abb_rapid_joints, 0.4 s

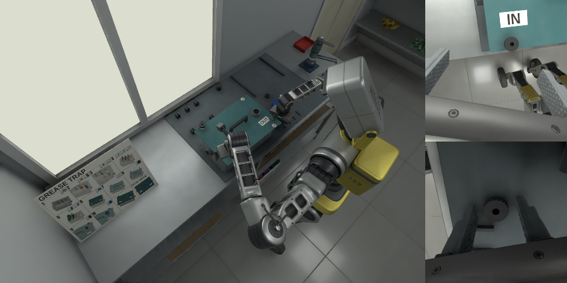R joints 67 41 -91 112 67 -82 -26, 369 -137 31, 0 0 -100, 99 15 0, 49. L joints -2 108 19 123 115 -76 12, 363 306 308, 24 -19 -95, -43 -90 7, 110. Torso joints 468. Base. Camera 90 721 1219, 34 -38 -86, -73 -68 1
T_ROB_R: MoveAbsJ [66.7,41.1,-91.0,112.3,67.4,-82.0,-25.5], vmax, fine, tool0;
T_ROB_R: g_MoveTo 48.6;
T_ROB_L: MoveAbsJ [-2.1,107.8,19.2,122.7,114.6,-75.9,11.9], vmax, fine, tool0;
T_ROB_L: g_MoveTo 110.0;
Set_torso [468.3];
Set_base [0.0,0.0,0.0];

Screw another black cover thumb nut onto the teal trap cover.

T_ROB_R: MoveAbsJ [66.2,41.0,-91.2,111.9,66.7,-81.5,-25.6], vmax, fine, tool0;
